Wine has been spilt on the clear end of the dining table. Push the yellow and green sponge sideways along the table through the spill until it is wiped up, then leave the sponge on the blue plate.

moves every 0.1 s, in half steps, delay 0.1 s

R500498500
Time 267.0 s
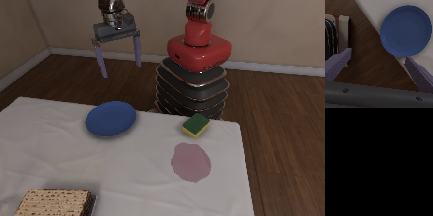C543 R462596408500600501418501443128

R509500495500506500500
R525504487498514500495
R547508474496526500500
R568514466496536498492
R584518458496544496500
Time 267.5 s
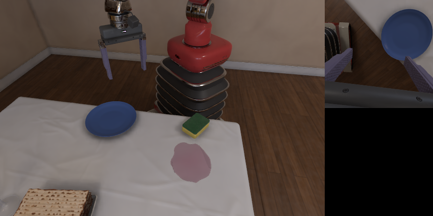C543 R471598403500600499409500458120

R591520455494550497496
R595520451492554499500
R599522450492554499496
R599522450492554497500
R599520450492554499496
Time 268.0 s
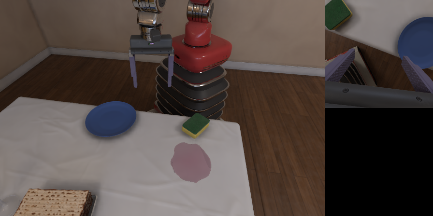C543 R496604391499600493400499505112

R595520453492556499500
R587522455490558501497
R580526460490558501500
R574528465492552501500
R570536466494542501500
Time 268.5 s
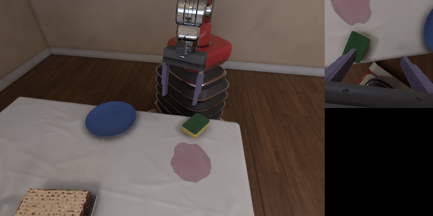C543 R519611380492599488415499553105

R570548464496532500500
R559548471496524500500
R540540481496518500500
R521524489498512500500
hold
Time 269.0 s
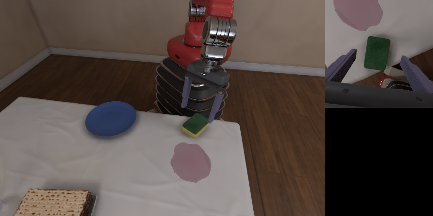C543 R531622374488599488428500570105

hold
hold
hold
hold
hold
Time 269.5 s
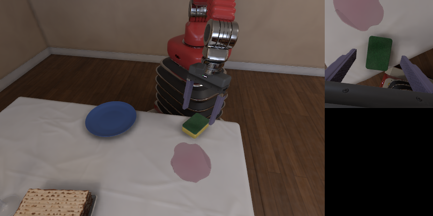C543 R532622373488599488429500570105

R500496500
hold
R500496500
hold
hold
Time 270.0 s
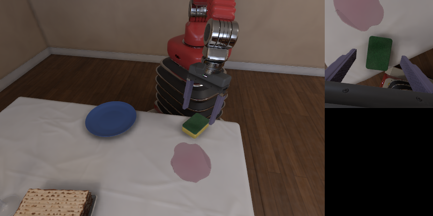C543 R532622373488599488429500570105

R498518500500500500492
R496538500500500500482
R496550500
R498546500498500500474
R498542500
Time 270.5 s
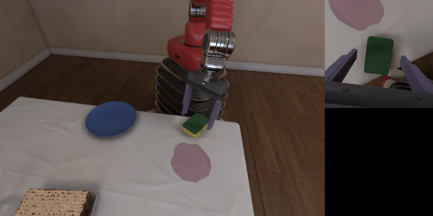C543 R531631373488599488429500570093

R498534500500500500481
R500522500
hold
hold
R500498502500500500481
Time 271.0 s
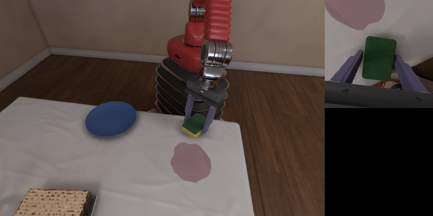C543 R531637373488599488429500570074

hold
hold
hold
hold
hold
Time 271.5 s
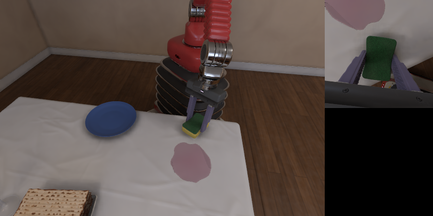C543 R531637373488599488429500570057

R482502488500492500497
R467504474500484500500
R454504465500480500500
R449502460498478500497
R444502456498476500497
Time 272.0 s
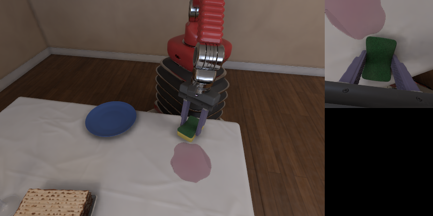C543 R523637367490599486420500560055

R444502454500474502497
R446502452500472502497
R454500451498472500497
R480500450498478500497
R511500452498486502497
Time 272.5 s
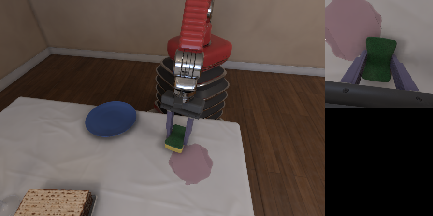C543 R512637355494599485408500540053

R541502459498492502497
R559500467500498500497
R567500470500500500497
R567500472498500500497
R569502474498500498497
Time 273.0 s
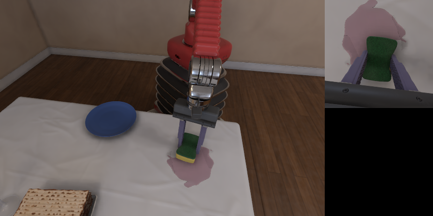C543 R525637346493598484407499537051

R567500472500500498497
R567500470
R563500466500500500497
R541500455
R518502444500500498497
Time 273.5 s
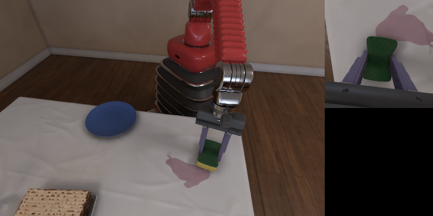C543 R540637338493598484407499537049

R494502436
R478500436498500498497
R463500446496498500500
R449500464496500500497
R440502489
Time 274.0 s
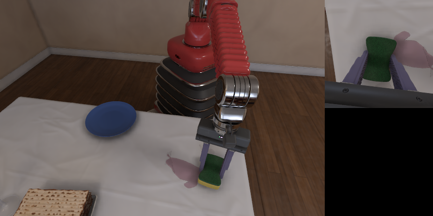C543 R534637324493598484407500537048

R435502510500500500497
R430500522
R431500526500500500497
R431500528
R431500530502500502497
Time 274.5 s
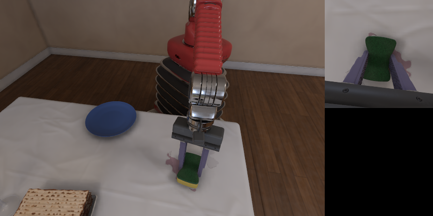C543 R518637328494598483407501537047

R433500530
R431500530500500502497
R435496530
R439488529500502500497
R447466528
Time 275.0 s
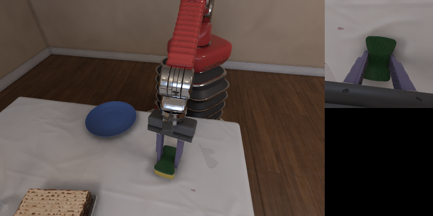C543 R501637335494598483407500537046

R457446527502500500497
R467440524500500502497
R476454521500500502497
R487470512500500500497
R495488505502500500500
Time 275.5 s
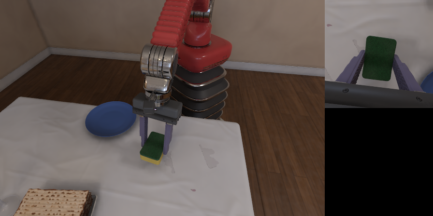C543 R493625341494598483407500537064

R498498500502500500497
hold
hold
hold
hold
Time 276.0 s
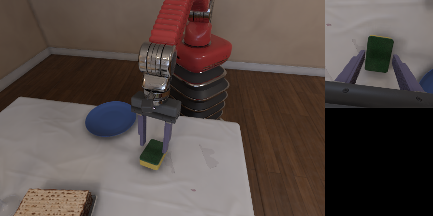C543 R493625341494599484407500537062

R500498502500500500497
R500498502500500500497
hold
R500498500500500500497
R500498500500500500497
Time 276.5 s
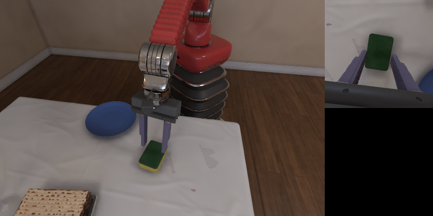C543 R493625341494599484407500537057

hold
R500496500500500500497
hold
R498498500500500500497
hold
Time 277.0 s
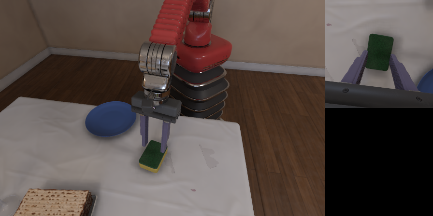C543 R493625341494599484407500537049

R500498500500500500497
hold
R500498500500500500497
hold
R500498502500500500497
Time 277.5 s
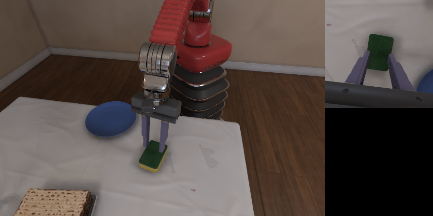C543 R493626340494599484407500537043

hold
R500496500498500500497
R498498500500500500540
R498498500500500500540
R500498500500500500540
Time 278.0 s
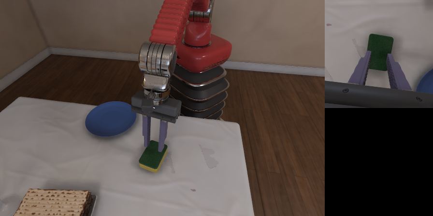C543 R493626341494599484407500537037

R500496502500500500540
R500498500500500500540
R500498500500500500540
R500498500500500500540
R500498502500500500532
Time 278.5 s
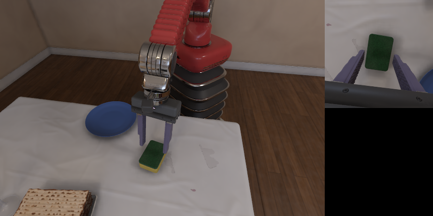C543 R493625341493599484407500537077

hold
hold
hold
hold
R498504498500502500495
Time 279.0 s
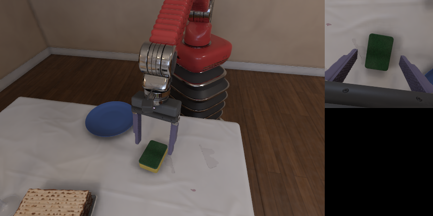C543 R493625341493599484407500537100

R495518495500504500500
R495530495500504500486
R496534496
R498534498498502500479
R498532500
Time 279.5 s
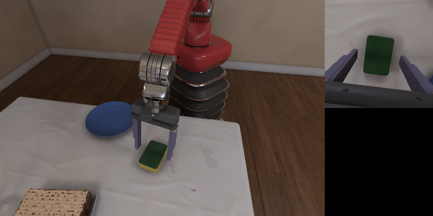C543 R492633340493598484408500540100

R500522500500500500474
R500510500
R500502500
hold
R500498500500500500481
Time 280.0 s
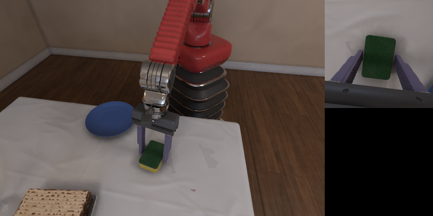C543 R492637340493599484408500540074

hold
hold
hold
hold
hold
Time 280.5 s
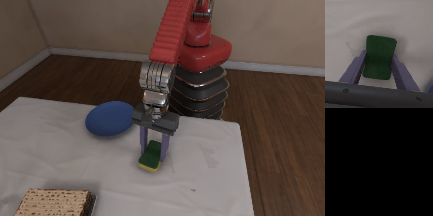C543 R492636340493599484408500540056

R519502488500500500497
R541506475
R560506463500494500500
R569502456500490500500
R575502453498488500497
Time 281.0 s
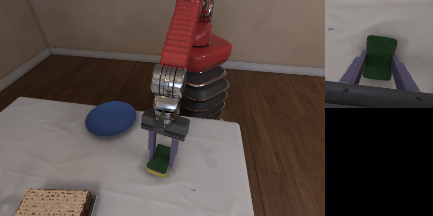C543 R502637333493599484407499536055

R577502453498488498500
R571502455496490498497
R566502458
R562502460494498501497
R553502468492500499500
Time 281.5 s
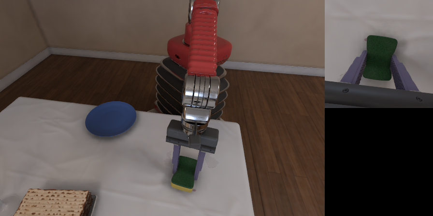C543 R520637322494598481405500530052

R528500485494500499497
R499500506500500498500
R473494525506498499497
R454484538508498499500
R449464542506500499497
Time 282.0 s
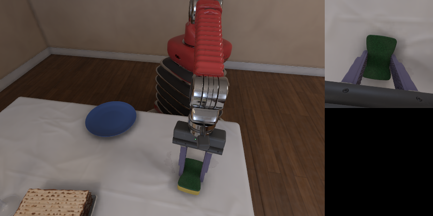C543 R518636324494598482405500530050

R454446540
R466444534502500500497
R471456526
R486474514500500500497
R493488507
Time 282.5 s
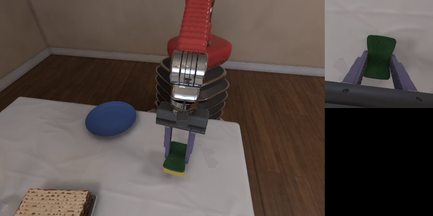C543 R510625331495598483405500530048

R498496502500500500497
hold
R498498502502500500497
R484498514
R465498530500500500497
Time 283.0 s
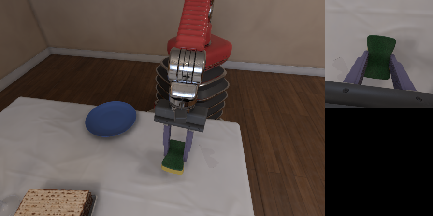C543 R509625333495599484405500530047

R443496549
R431496561500500500497
R422496570
R420496570500500500497
R420496570
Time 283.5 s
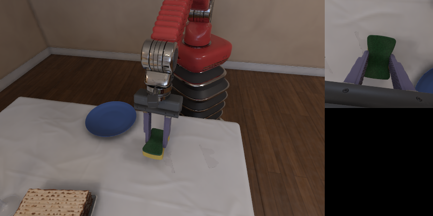C543 R491625348495598483405500530045

R420498570502500500497
R420498572
R418498572500500500497
R418498572
R420498570502502502497
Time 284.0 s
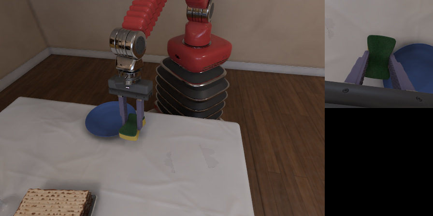C543 R469625366495598483405501530044

R421496568
R427500565500500500497
R438506554500500500500
R454512540500500500497
R467524528
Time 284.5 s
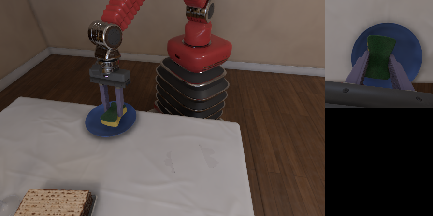C543 R452627381495598483405501530043

R476532521502500502497
R487538512
R495534507500500502497
R496522502
hold
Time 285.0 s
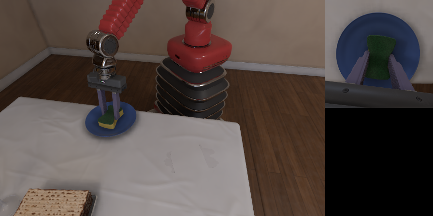C543 R449635384494598483405500530043

hold
hold
R500500500500500498535
hold
hold
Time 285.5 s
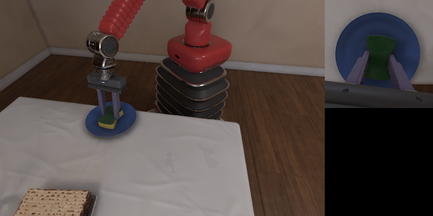C543 R449635384495598483405500530043

hold
hold
hold
hold
R500498500
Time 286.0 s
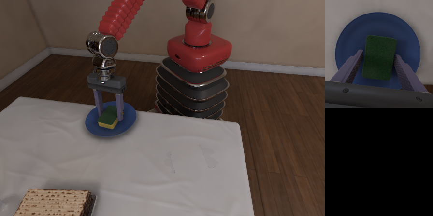C543 R449635384495598483405500530078

R500486502
R500466502
R500444502
R502428502
R507422509500500500516
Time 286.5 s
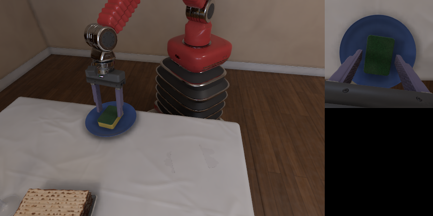C543 R449626384495598483405500530078

R512418517
R515428522502500500525
R515442522
R512464515
R505482507500500500500
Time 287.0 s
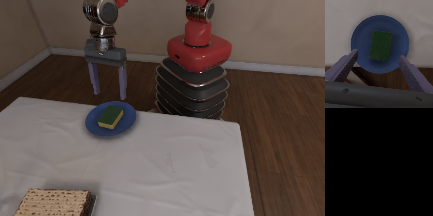C543 R452609389495598483405500530103

hold
hold
hold
hold
hold
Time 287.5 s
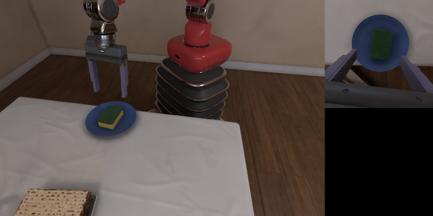C543 R452609389495598484405500530103

hold
hold
hold
hold
hold
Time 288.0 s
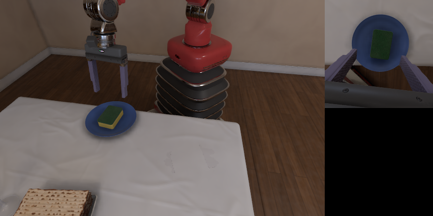C543 R452609389495598484405500530103

hold
hold
hold
hold
hold
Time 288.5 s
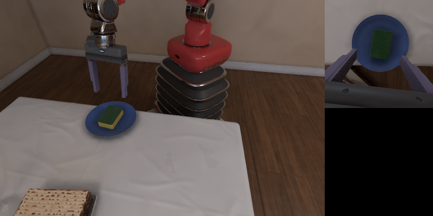C543 R452609389495598484405500530103

done
